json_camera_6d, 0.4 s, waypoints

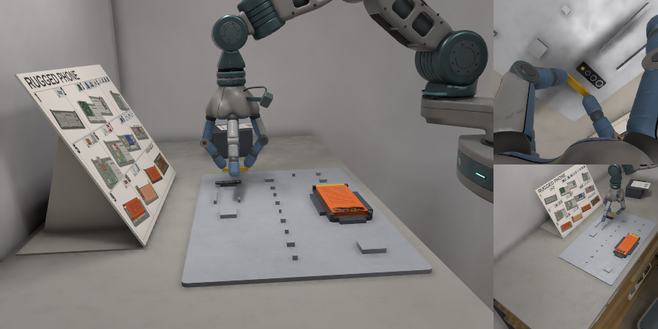R -25 -8 991, 4 97 24, -100 4 0, 36, tips 0 -28 156, 111 0 148, 0 27 157, -111 0 148. Camera 286, -4 -97 -24
{"arm": {"position": [-0.025, -0.008, 0.991], "rotation": [0.014, 0.241, -0.970, -0.999, 0.039, -0.004], "gripper": 0.036, "thumb": [0.000, -0.028, 0.156], "index": [0.111, 0.000, 0.148], "middle": [0.000, 0.027, 0.157], "ring": [-0.111, 0.000, 0.148]}}

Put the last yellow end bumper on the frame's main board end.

{"arm": {"position": [0.065, 0.004, 0.874], "rotation": [0.022, 0.242, -0.970, -0.999, 0.051, -0.010], "gripper": 0.033, "thumb": [0.000, -0.026, 0.156], "index": [0.111, 0.000, 0.148], "middle": [0.000, 0.025, 0.156], "ring": [-0.112, 0.000, 0.148]}}
